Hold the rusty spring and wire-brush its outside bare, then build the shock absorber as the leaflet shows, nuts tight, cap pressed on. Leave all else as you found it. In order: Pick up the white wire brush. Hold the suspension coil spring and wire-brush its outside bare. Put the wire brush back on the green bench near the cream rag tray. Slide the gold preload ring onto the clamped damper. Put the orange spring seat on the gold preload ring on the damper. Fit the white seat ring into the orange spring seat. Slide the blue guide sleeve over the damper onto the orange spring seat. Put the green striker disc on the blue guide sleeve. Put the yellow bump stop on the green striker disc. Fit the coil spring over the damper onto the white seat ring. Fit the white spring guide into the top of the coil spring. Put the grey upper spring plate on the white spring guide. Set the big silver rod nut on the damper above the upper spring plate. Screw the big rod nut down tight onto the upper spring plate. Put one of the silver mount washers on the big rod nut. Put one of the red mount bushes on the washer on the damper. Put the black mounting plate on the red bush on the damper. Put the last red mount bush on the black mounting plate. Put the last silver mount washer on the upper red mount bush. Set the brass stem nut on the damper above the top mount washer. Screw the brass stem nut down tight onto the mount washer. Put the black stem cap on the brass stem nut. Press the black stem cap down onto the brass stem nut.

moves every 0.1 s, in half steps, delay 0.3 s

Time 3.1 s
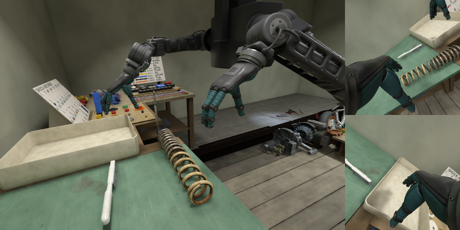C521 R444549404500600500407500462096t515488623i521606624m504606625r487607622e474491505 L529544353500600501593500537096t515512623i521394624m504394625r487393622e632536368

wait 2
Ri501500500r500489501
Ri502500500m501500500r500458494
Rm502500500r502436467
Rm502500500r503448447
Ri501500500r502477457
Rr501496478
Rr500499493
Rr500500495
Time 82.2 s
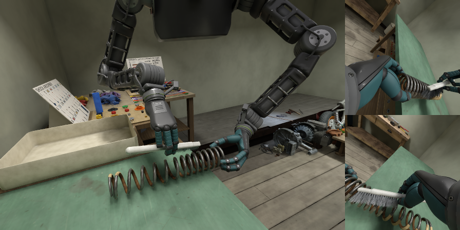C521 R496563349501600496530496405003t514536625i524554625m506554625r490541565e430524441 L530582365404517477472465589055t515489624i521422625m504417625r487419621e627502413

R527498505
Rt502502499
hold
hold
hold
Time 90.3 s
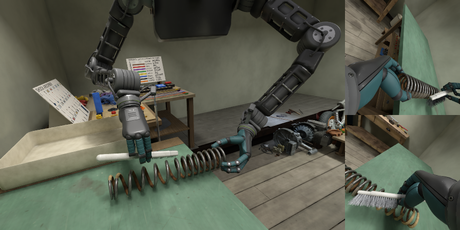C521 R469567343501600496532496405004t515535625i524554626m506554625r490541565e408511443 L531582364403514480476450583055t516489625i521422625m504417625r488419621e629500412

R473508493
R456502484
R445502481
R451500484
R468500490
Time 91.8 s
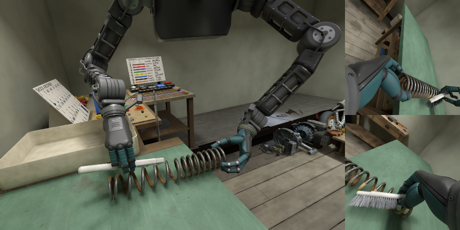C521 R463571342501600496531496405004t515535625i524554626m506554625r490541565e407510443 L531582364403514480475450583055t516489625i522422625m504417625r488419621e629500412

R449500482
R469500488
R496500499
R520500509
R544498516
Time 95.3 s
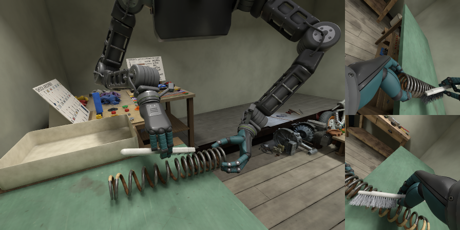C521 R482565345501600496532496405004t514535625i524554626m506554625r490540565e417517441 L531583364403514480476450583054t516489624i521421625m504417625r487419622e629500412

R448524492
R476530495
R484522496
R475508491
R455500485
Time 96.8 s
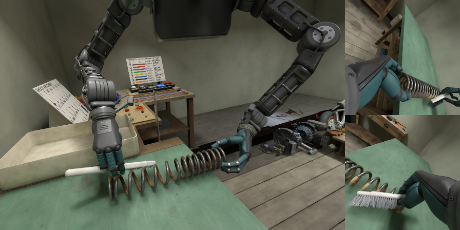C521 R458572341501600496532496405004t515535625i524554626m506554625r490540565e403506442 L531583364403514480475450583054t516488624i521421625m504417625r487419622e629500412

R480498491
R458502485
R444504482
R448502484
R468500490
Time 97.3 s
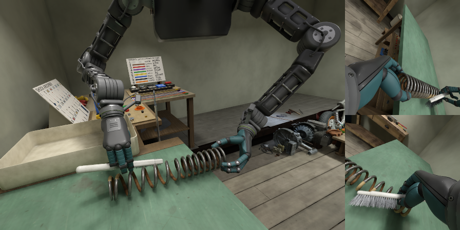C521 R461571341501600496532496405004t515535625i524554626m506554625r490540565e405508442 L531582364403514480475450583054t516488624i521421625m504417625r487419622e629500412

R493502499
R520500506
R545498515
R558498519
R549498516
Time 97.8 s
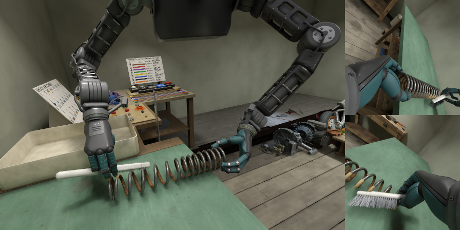C521 R453572339501600496532496405004t515535625i523554626m506554625r490540565e401504441 L531582364403514480475450583054t516488624i521421625m504417625r487419622e629500412

R534494512
R516482504
R510468502
R534468503
R571476509
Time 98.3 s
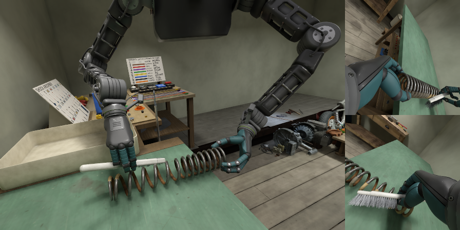C521 R464570343501600496531496405004t515535625i524554626m506554625r490540565e406509443 L531582364403514480475450583054t516488624i521421625m504417625r487419622e629500412

R596486512
R603490514
R606490517
R607492515
R606492517
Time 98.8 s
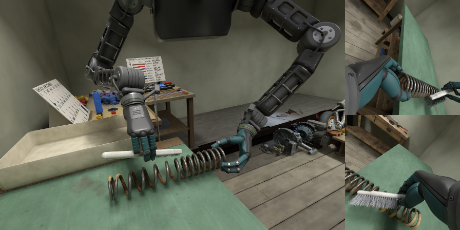C521 R482564345501600496531496405004t515535625i524554626m506554625r490540565e417517441 L531582364403514480475450583054t516489624i521421625m504417625r487419622e629500412

R602492515
R580494511
R555496508 Li500506500m499509498r502504499
R530498507
hold
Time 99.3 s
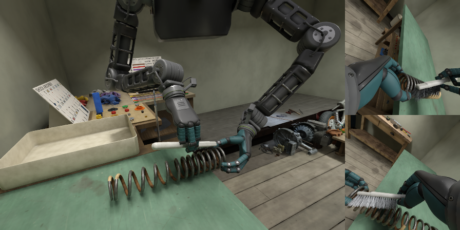C521 R507562349501600496531496405004t513535625i523554626m506554625r490540565e433526438 L531582364403514480475450583055t515489624i521421625m504417625r487419622e629500412

hold
hold
R504490504 Lt503481498i500504499m500507498r500503500
R504474504
R501458501501498496500
R497452494503496497500
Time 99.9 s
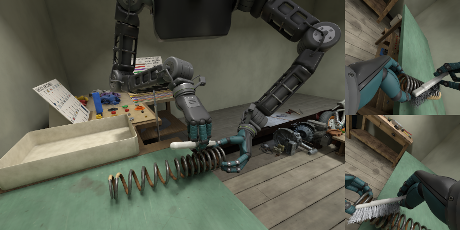C521 R512562349500600495532496405005t507534624i523553625m507556626r490540565e439527437 L531582364403514480475450583055t513490624i522423626m504418625r488420621e629500412

R499456484506488494500 L497500500496500499500
R505462476509480489500 L497500503490500496500
R503474472509474486500 L497500506482500493500
R505486470509472486500 L496500510473498490500t499483499
R506492469510472485500 L494500511470498487500e486514506
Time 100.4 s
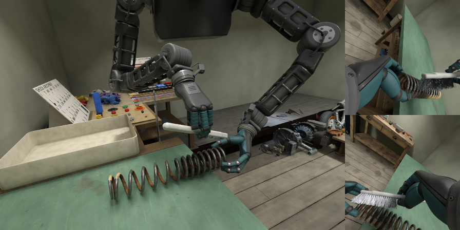C521 R513551348505600499538497408005t514534625i524555626m506554625r490540565e438527430 L531583364403514480475452584055t516489624i522422625m504417625r487420621e629501412

R505492468510472485500 L496500510472500488500
R505492468510472485500 L497500506477500491500
R506492469510470485500 L499500504486498494500t501486499i499503500m500506499r501502500
R507492468510470485500 Lt500496500i500501500m500502500r500501500
R507492468510472485500 Lt499502500i500499500m500499500r500499500
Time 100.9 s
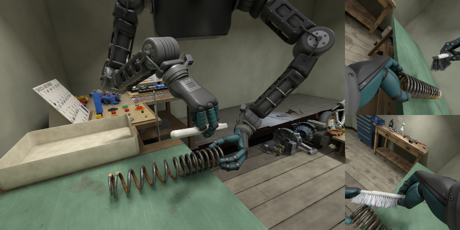C521 R515547340517598510560498420005t514534625i524555626m506554625r490540565e434523418 L530583367405518476472476593055t514489625i522422625m504417625r487419622e626504414

R506494469510472485500 Lt499504500i500497500m500497500r500497500
R507494470509472486500 Lt499505500i500495500m500495500r500495500
R507492470509472486500 Lt499514500i500481500m500485500r501487500
R507492468510472485500 Lt500511500i500484500m500490500r500486500
R507494468510472485500 Li499490500r500490500
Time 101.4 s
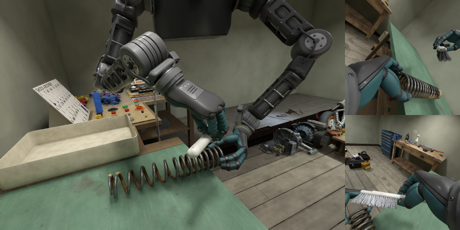C521 R517545332526593525580494440005t514534625i524555626m506554625r490540565e437519404 L529583367405519474471481594060t515492625i522419625m504414625r487417622e625505414

R507494470509472486500 L503500500t500501500
R506494477507478490500 L514500506
R504496484504486493500 L528500512
R504498493501492496500 L549496519499502499500
L561486522493504496500
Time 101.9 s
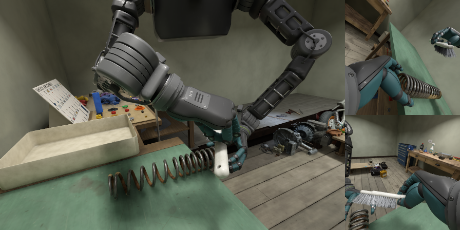C521 R520543324529587540591487462005t514534625i524555626m506554625r490540565e445513391 L530582367405518474471481594085t515503625i521403626m503403625r487403622e626505415

L541456505479512490500
L510422485468520484500t500496500i500505500m501506500r500505500e537450483
L490396470458526480500t500490500i500511500m501512500r500511500e533440473
L483388466452528477500i500511500m500512500r500511500e531436475
R500500500 L483390466448530475500t500491499i500511500m500512500r500511500e527436476
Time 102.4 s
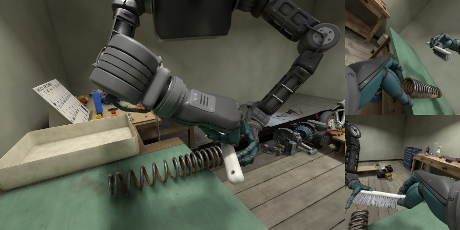C521 R520543323529586542593485466005t514534625i524555626m506554625r490540565e447512389 L541576370405521478476492597085t515503625i521404626m503404625r487403622e636496416

L482398464449530477500t500492499i500511500m500510500r500511500
L482412464451530475500t500491500i500504500m500505500r500505500e517452486
L481426466451528475500t500496500i500505500m500504500r500505500e509462486
L481442466449528477500t500496500
L481452466449530477500t500501500i500501500m500501500
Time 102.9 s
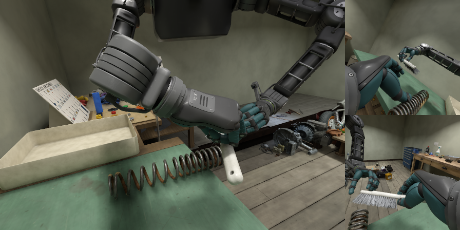C521 R520543323529586542593485466005t514534625i524555626m506554625r490540565e446512389 L537548361407535491505539592053t515489624i521421626m504421625r487420622e643480410

L481462466451530475500t500495500i500503500m500502500e486472469
L481472466451530475500t500498500i500501500m499500500
L482482467451528475500t500494499i500504499m500502499
L481488466452528477500t500499500i500499500m500499500
L483494472456526478500t500501500
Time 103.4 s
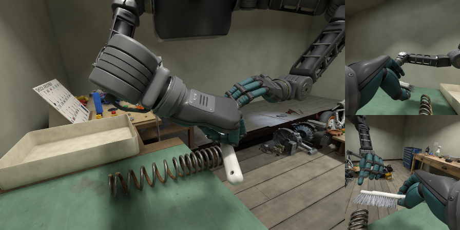C521 R520543323529586542593485466005t514534625i524555626m506554625r490540565e446512389 L532535352415553494540570559045t515484625i521424626m504424625r487423622e640471402

L485498476462522481500
L490498482473516487500t500501500
L493500490486510491500
L497500497493504496500
hold
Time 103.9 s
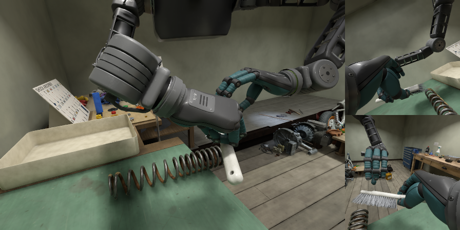C521 R520543323529586542593485466005t514534625i524555626m506554625r490540565e446512389 L527533344425565489563576516044t515483624i521424626m504424625r487423622e633464393

hold
hold
L501502499501504501500
L503504497503510503500
L504508493504518507500
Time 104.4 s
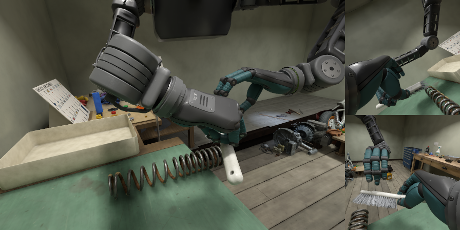C521 R520543323529586542593485466005t514534625i524555626m506554625r490540565e446512389 L527533343427567488566574510044t515483624i521424626m504424625r487423622e632463392

L507512490504524510500
L507514490503528511500
L506516492503528511500
L497518494503522509500
L486520500503516506500
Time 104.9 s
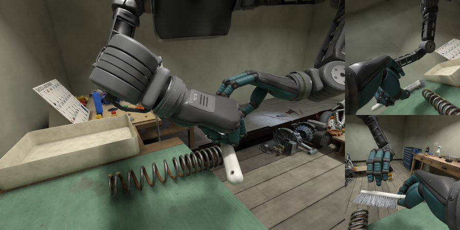C521 R520543323529586542593485466005t514534625i524555626m506554625r490540565e446512389 L528535342422562501562578503044t515483624i521424626m504424625r487423622e623465387

L477520503
L473520504
L475518503
L479514504
hold
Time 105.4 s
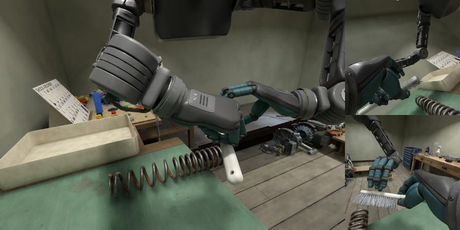C521 R520543323529586542593485466005t514534625i524555626m506554625r490540565e446512389 L525540342419557514557582495044t515483624i521424626m504424625r487423622e613473384

L497502500
Lt500495500i500506500m500505500r500506500
hold
Li500506500m500505500r500506500
Lt500496500i500506500m500505500r500506500
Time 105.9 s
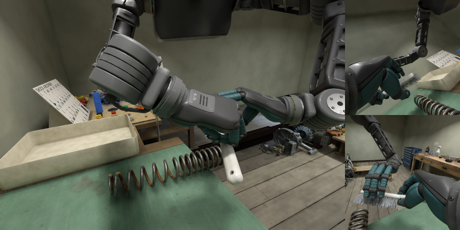C521 R520543323529586542593485466005t514534625i524555626m506554625r490540565e447512389 L522542343419557514557582495044t515483624i521424626m504424625r487424622e611474383

Lt500496500i500506500m500505500r500506500
Lt500496500i500506500m500505500r500506500
Lt500496500i500506500m500505500r500506500
Lt500496500i500506500m500505500r500506500
Lt500496500i500507500m500505500r500506500
